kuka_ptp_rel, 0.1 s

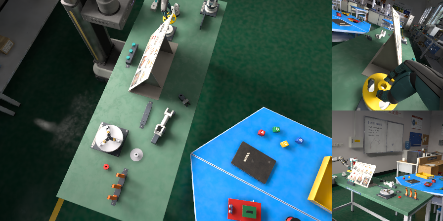R joints -81 93 -102 113 60 69 79, 475 1 126, 40 -7 -92, -18 -98 0, 14, tips 13 21 104, 13 57 105, 5 37 53. Torso joints 513. Base. Camera 755 -939 1212, -10 30 -95, 95 30 0

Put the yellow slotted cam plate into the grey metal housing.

PTP_REL {A1 -4.29, A2 0.41, A3 -0.47, A4 4.53, A5 -0.73, A6 0.17, A7 -0.44}
GRIP(0.0)
